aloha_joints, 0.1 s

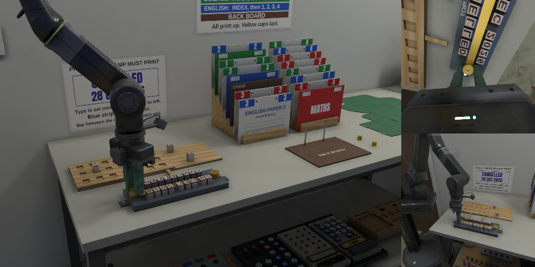R joints 38 45 89 0 45 -36, 411 -356 889, 0 0 -100, -4 -100 0, 24. Torso joints 481. Base. Camera -112 -1001 1343, 72 60 -36, 64 -77 0
[0.660, 0.788, 1.555, -0.002, 0.792, -0.621, 0.22, 0.481, 0.000, 0.000, 0.000]

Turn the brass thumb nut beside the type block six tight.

[0.662, 0.790, 1.548, 0.007, 0.801, -0.114, 0.00, 0.481, 0.000, 0.000, 0.000]
